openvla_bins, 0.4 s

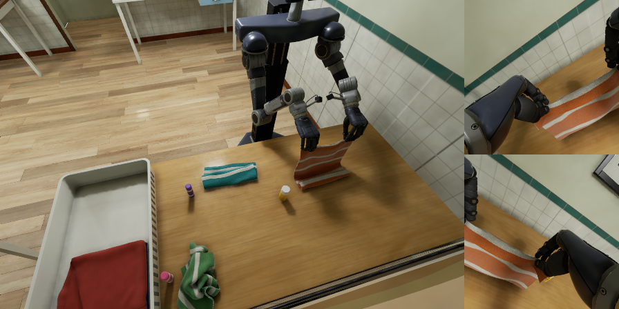R 350 -33 913, 21 78 58, 25 53 -81, 1, tips 16 39 124, 21 55 127, 4 55 125, -12 47 121, -28 49 109. L 525 -73 937, -2 84 54, -24 -53 82, 0, tips 16 -36 124, 23 -51 126, 5 -51 125, -12 -47 122, -28 -49 110. Base. Camera 1733, -1 -59 -80

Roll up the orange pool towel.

128 126 123 127 129 128 0 128 128 128 128 128 128 128 128 128 128 128 128 128 128 128 129 127 123 128 128 128 0 128 128 128 128 128 128 128 128 128 128 128 128 128 128 128 128 128 128
